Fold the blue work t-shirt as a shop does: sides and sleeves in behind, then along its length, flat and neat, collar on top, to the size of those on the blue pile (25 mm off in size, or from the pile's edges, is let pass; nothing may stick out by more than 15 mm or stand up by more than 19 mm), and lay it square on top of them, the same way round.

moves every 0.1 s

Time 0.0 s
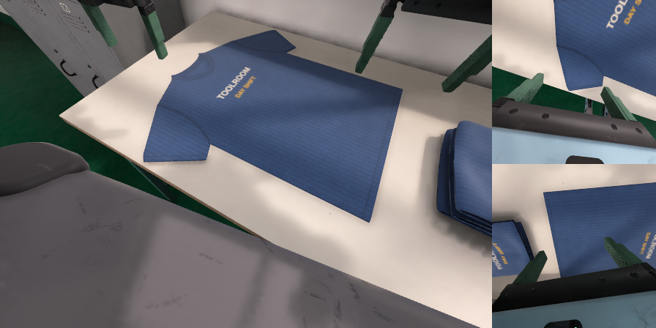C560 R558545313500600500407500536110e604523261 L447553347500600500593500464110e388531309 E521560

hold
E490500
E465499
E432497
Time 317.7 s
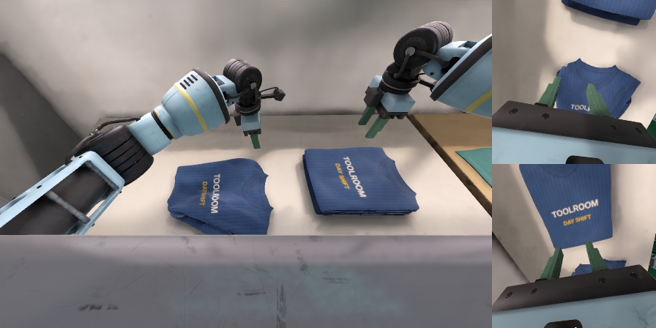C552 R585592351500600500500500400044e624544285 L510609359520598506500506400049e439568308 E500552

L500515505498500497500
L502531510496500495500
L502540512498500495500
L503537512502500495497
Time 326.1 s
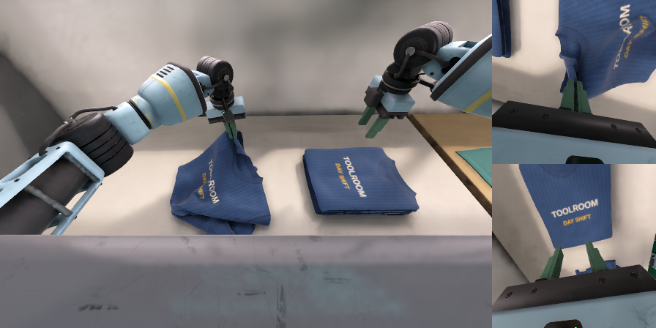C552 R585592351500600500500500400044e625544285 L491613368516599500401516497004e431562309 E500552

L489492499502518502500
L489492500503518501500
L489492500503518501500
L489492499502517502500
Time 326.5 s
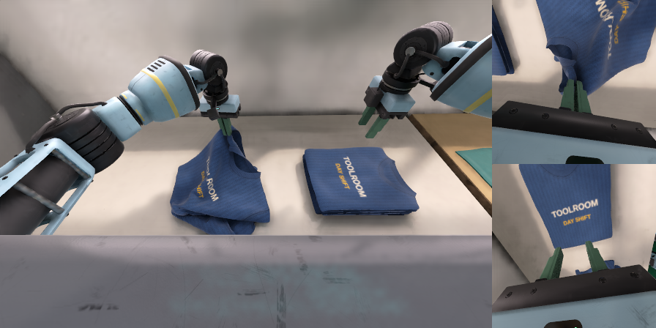C552 R585592351500600500500500400044e625544285 L486609367513599500405513527004e427560309 E500552

L489492499502517502500
L489492499502518502500
L489492499502518502500
L489492500502518502500
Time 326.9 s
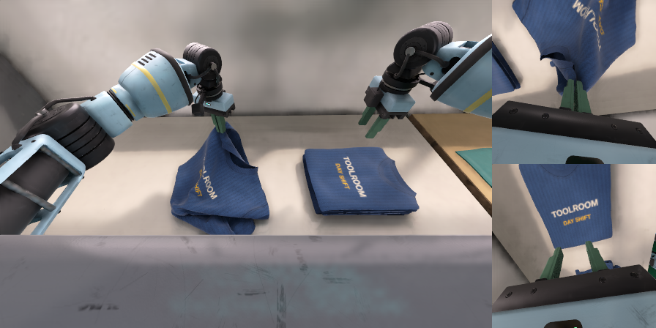C552 R585592351500600500500500400044e625544285 L481605367510599500415509552004e424557309 E500552

L489492499502518501500
L489492499501518501500
L489492499501518502500
L489492499501518502500
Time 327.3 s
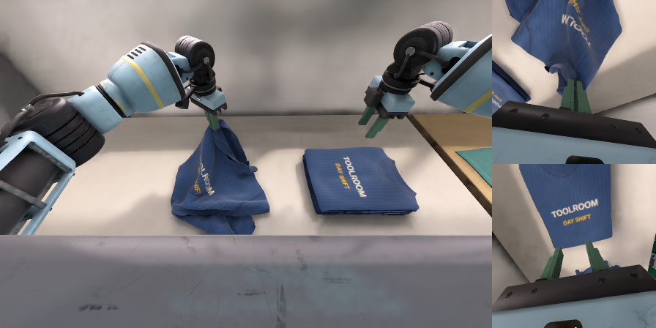C552 R585592351500600500500500400044e625544285 L476602367508600500432505573004e421555309 E500552

L489492499501517502500
L489492499501517502500
L489492500501518502500
L489492500501518501500
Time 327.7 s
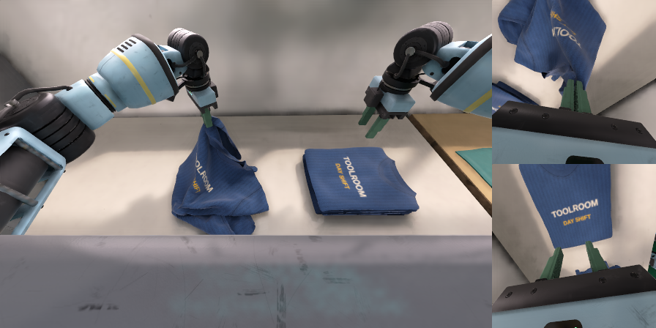C552 R585592351500600500500500400044e625544285 L471599366505600500453503588004e418553309 E500552

L489492499501518501500
L489492499501518502500
L489492499501518502500
L489491499500518502500
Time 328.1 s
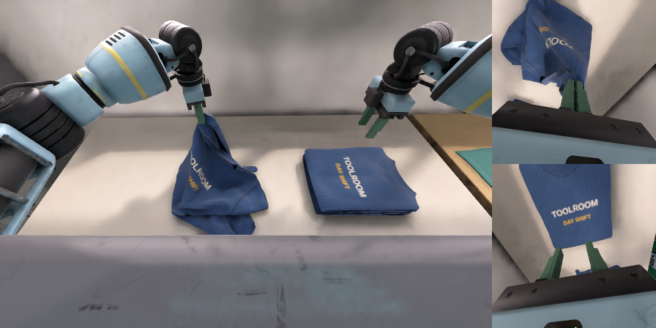C552 R585592351500600500500500400044e625544285 L466595366502600500478500598004e414550308 E500552

L489492499500518502500
L490493500500516501500
L494496500500510501500
L498498500
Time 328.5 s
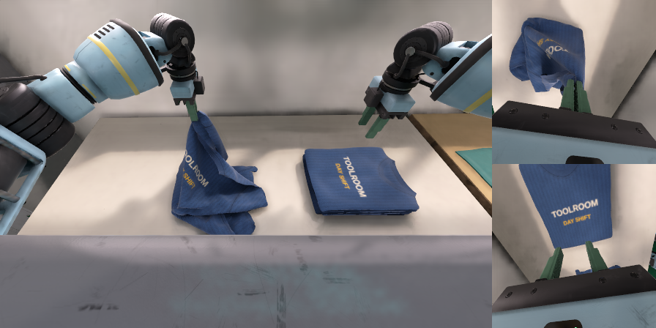C552 R585592352500600500500500400044e625544285 L462592366500600500499500600004e412548308 E500552

L500499500500501500500
hold
hold
hold
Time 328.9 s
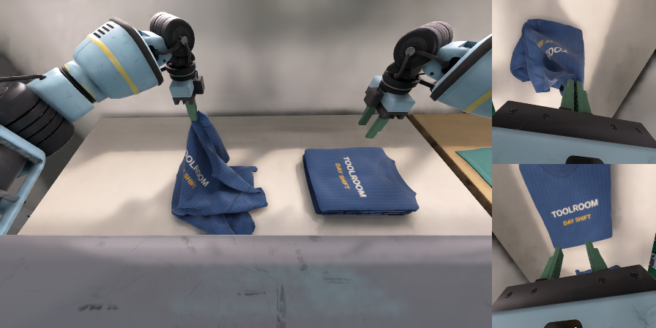C552 R585592351500600500500500400044e625544285 L462592366500600500500500600004e412548308 E500552

hold
hold
hold
hold
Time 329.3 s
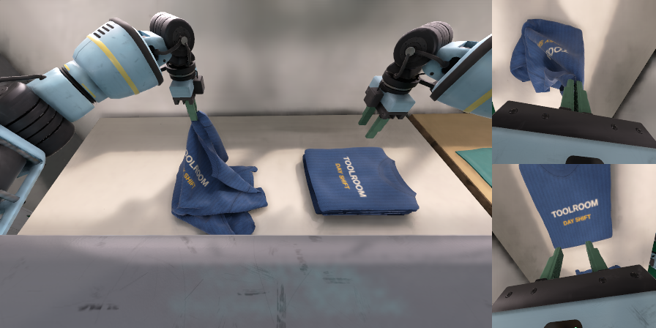C552 R585592351500600500500500400044e625544285 L462592366500600500500500600004e412548308 E500552

hold
hold
hold
hold
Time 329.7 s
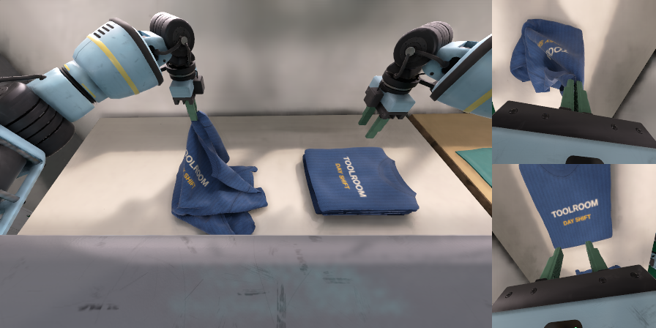C552 R585592351500600500500500400044e625544285 L462592366500600500500500600004e412548308 E500552

hold
hold
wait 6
B500502500
B500507500
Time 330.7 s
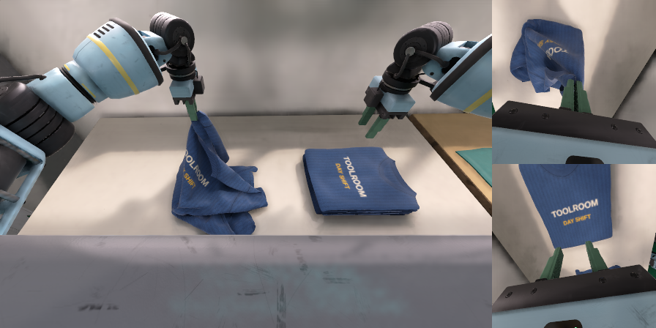C552 R585592352500600500500500400044e624544285 L462592366500600500500500600004e412548308 E500552

B500512500
B500516500
B500520500
B501524500
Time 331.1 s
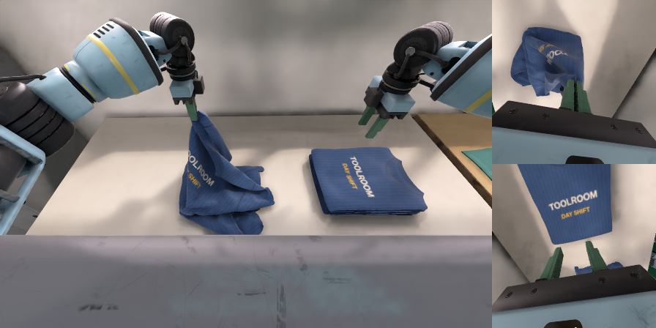C552 R585592352500600500500500400044e624544285 L462592366500600500500500600004e412548308 E500552

B501528500
B500531499
B500533499
B500535500
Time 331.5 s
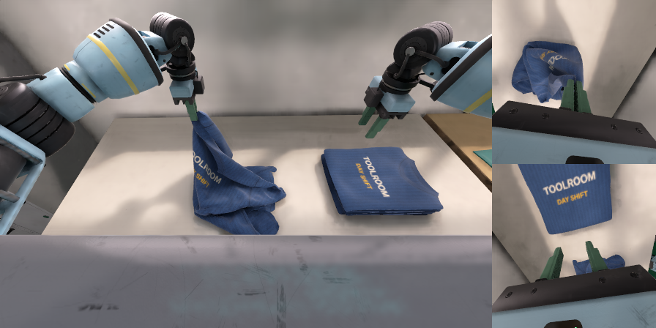C552 R585592352500600500500500400044e627544285 L462592366500600500500500600004e414548308 E500552

B500537500
B500538500
B501537499
B501537499
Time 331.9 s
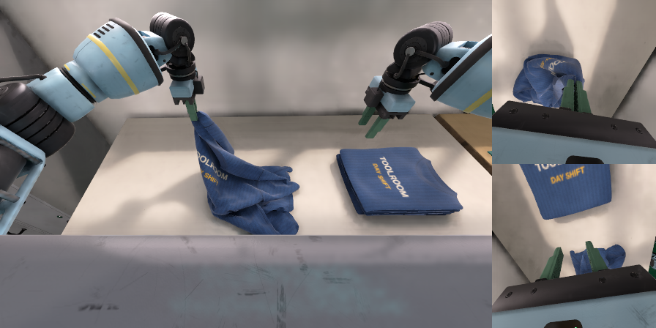C552 R585592351500600500500500400044e625544285 L462592366500600500500500600004e413548308 E500552

L501500500 B500536500
B500535500
B500533500
B500530500
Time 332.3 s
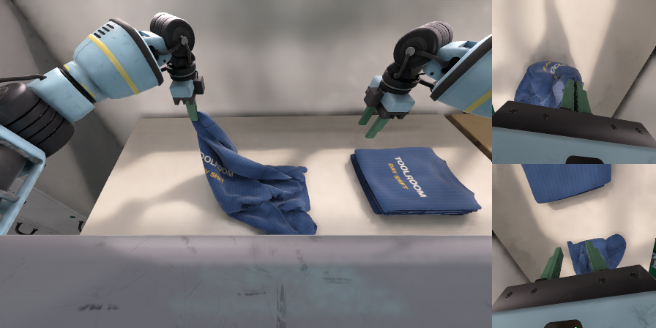C552 R585592352500600500500500400044e627544285 L462592366500600500500500600004e414548308 E500552

B501527500
B501524499
B500520499
B500515500
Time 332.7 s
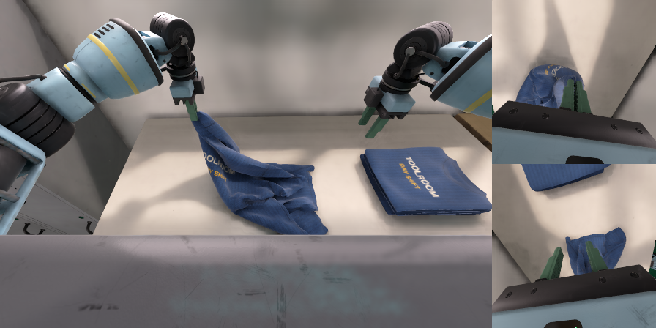C552 R586592351500600500500500400044e626544285 L462592366500600500500500600004e414548307 E500552

B500511500
B500507500
hold
hold
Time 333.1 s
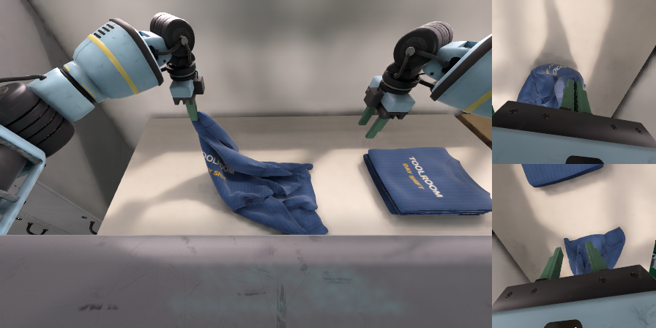C552 R585592351500600500500500400044e625544285 L462592366500600500500500600004e413548307 E500552

hold
hold
hold
hold
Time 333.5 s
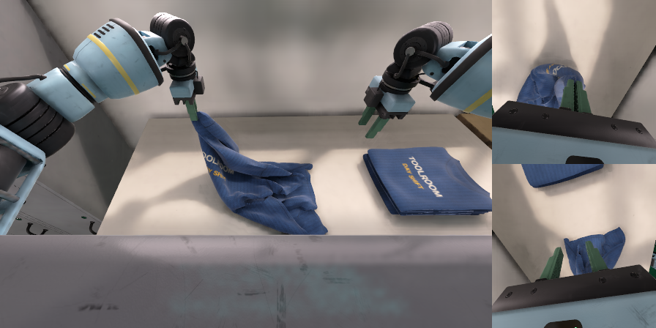C552 R585592351500600500500500400044e625544285 L462592366500600500500500600004e412548307 E500552

hold
hold
hold
hold
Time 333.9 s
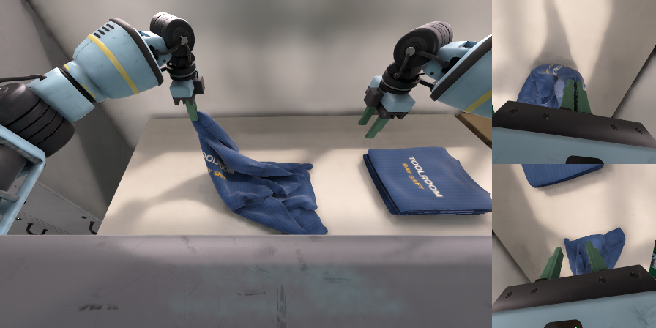C552 R585592351500600500500500400044e625544285 L462592366500600500500500600004e412548307 E500552

hold
hold
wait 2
R493515505
R487531509
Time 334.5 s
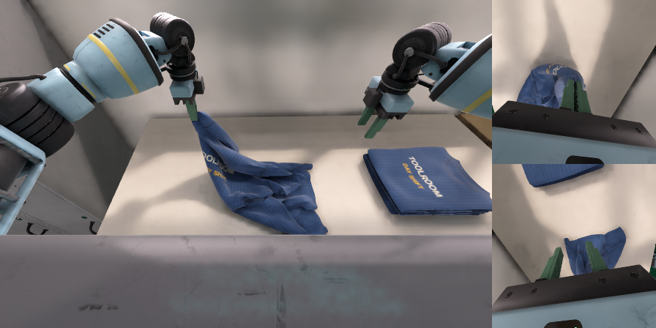C552 R585592352500600501500501400044e624545286 L462592366500600500500500600004e412548308 E500552

R484538511
R484536512
R484536511
R485537511
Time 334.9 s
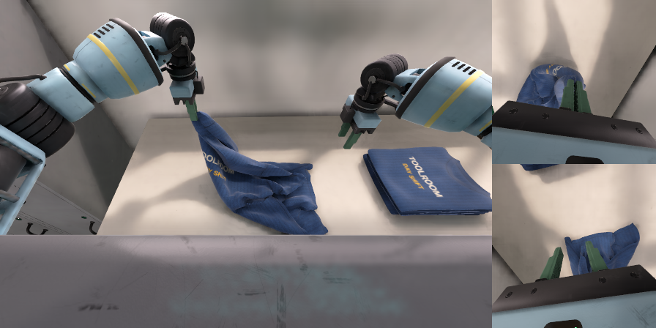C552 R577610357500600500500500400044e618551291 L462592366500600500500500600004e412548307 E500552

R485537511
R484537511
R484536511
R485535511
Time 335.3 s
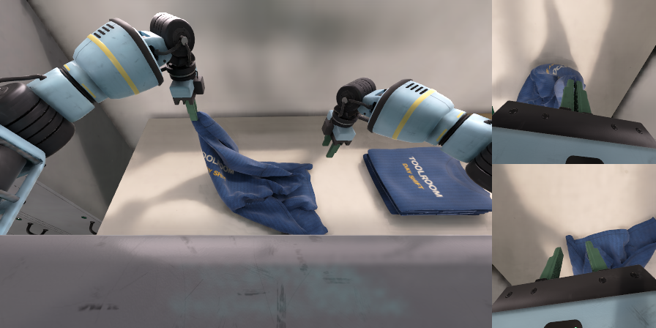C552 R571626362500600500500500400044e609559296 L462592366500600500500500600004e412548307 E500552

R488532508
R491529506500500499500
R493527506
R493526506
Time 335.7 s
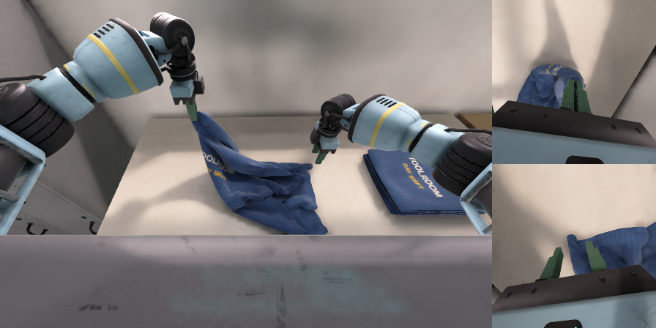C552 R566639365500600500500500400044e601565299 L462592366500600500500500600004e412548308 E500552

R493526505
R493525505
R496521503
R499515501
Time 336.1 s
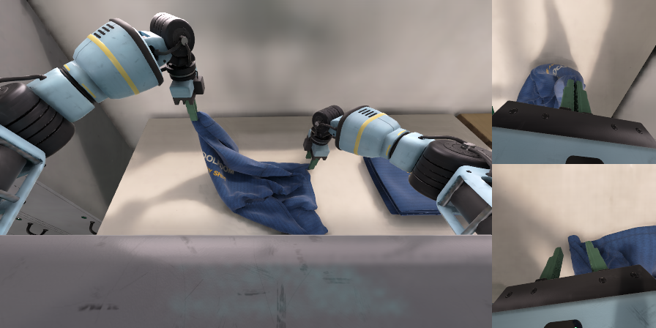C552 R564650367500600500500500400044e594571300 L462592366500600500500500600004e412548307 E500552

R500512500
R500511500
R500510500
R500508500
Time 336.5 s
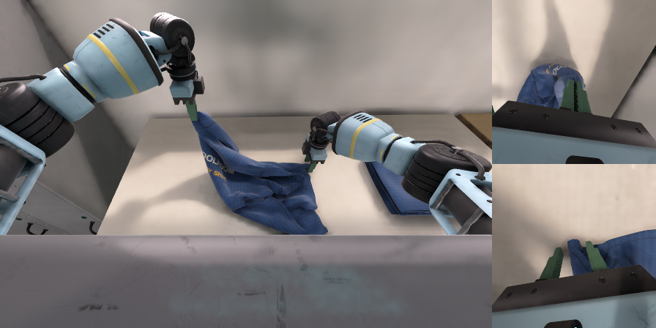C552 R564654367500600500500500400044e592573300 L462592366500600500500500600004e412548308 E500552

R500504500
R500501500
hold
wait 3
R501501500
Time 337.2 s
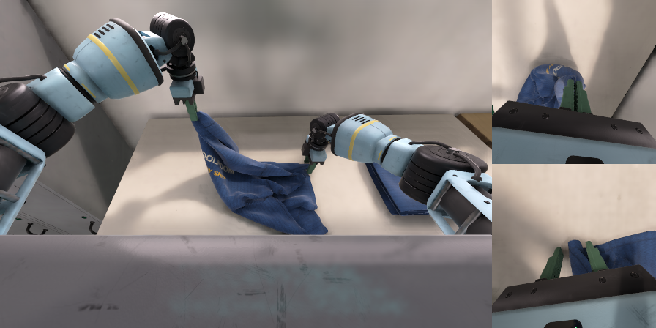C552 R564656367500600500500500400044e592574300 L462592366500600500500500600004e412548307 E500552

hold
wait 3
R500501500
R500502500500500500495
hold
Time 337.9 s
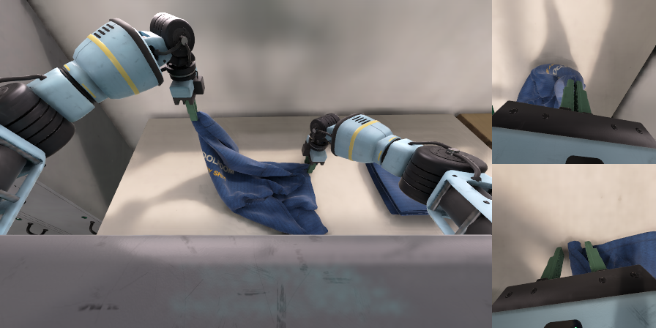C552 R564656367500600500500500400039e591574300 L462592366500600500500500600004e412548308 E500552

R500502500
hold
R500502501500500500492
hold
